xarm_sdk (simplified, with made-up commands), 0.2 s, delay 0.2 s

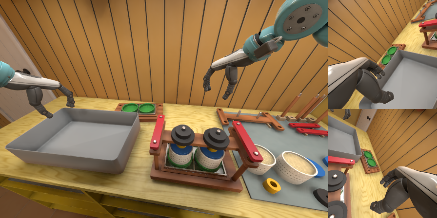R 502 -240 304, 0 0 -100, 91 41 0, 56, tips 15 11 125, 21 82 125, 4 82 125. L 544 300 255, 0 0 -100, -87 50 0, 51, tips 15 -14 125, 21 -80 126, 4 -80 125. Base. Head -8 36. Camera 188 -14 477, 80 -11 -59, -14 -99 0
right.set_servo_cartesian([501.7, -240.0, 304.0, -179.8, 0.0, 114.3])
right.set_gripper_position(497)
right.move_thumb(15.0, 11.1, 124.6)
right.move_index(21.0, 82.1, 125.5)
right.move_middle(4.1, 82.4, 125.4)
left.set_servo_cartesian([544.2, 300.3, 255.0, 179.9, 0.0, -120.0])
left.set_gripper_position(453)
left.move_thumb(14.7, -13.7, 124.5)
left.move_index(21.4, -80.1, 125.8)
left.move_middle(3.8, -79.7, 125.5)
base.move(0.0, 0.0, 0.0)
head.move(-8.1, 35.9)

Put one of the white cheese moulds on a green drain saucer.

right.set_servo_cartesian([501.9, -238.5, 304.1, -179.7, 0.1, 114.3])
right.set_gripper_position(496)
right.move_thumb(15.1, 10.9, 124.6)
right.move_index(20.9, 82.3, 125.5)
right.move_middle(4.1, 82.5, 125.4)
left.set_servo_cartesian([544.3, 301.7, 254.5, 180.1, 0.0, -120.0])
left.set_gripper_position(454)
left.move_thumb(14.8, -13.5, 124.5)
left.move_index(21.4, -80.2, 125.8)
left.move_middle(3.9, -79.4, 125.4)
base.move(-11.1, -8.9, -4.4)
